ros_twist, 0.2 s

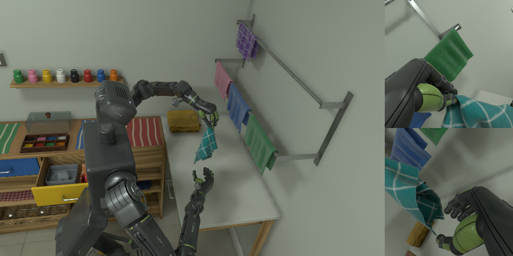R 433 9 391, -1 100 -9, 100 1 1, 39, tips 15 20 124, 21 74 125, 4 74 125, -12 74 122, -28 76 109. L 494 88 600, 29 -33 -90, -62 66 -44, 0, tips 15 -42 125, 21 -53 126, 4 -51 126, -12 -47 122, -28 -49 109. Base. Camera -15 -852 1383, 32 73 -60, 94 -33 10

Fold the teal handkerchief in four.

right_twist: {linear: {x: 0.000, y: 0.032, z: -0.005}, angular: {x: 0.00, y: 0.00, z: 0.00}}
right_gripper: {position: 0.039}
right_thumb: {thumb_x: 0.000, thumb_y: 0.006, thumb_z: 0.000}
right_index: {index_x: 0.000, index_y: 0.000, index_z: 0.000}
right_middle: {middle_x: 0.000, middle_y: 0.000, middle_z: 0.000}
right_ring: {ring_x: 0.000, ring_y: 0.000, ring_z: 0.000}
right_little: {little_x: 0.000, little_y: 0.000, little_z: 0.000}
left_twist: {linear: {x: 0.000, y: 0.000, z: 0.000}, angular: {x: 0.00, y: 0.00, z: 0.00}}
left_gripper: {position: 0.000}
left_thumb: {thumb_x: 0.000, thumb_y: 0.000, thumb_z: 0.000}
left_index: {index_x: 0.000, index_y: 0.000, index_z: 0.000}
left_middle: {middle_x: 0.000, middle_y: 0.000, middle_z: 0.000}
left_ring: {ring_x: 0.000, ring_y: 0.000, ring_z: 0.000}
left_little: {little_x: 0.000, little_y: 0.000, little_z: 0.000}
cmd_vel: {linear: {x: 0.000, y: 0.000}, angular: {z: 0.00}}
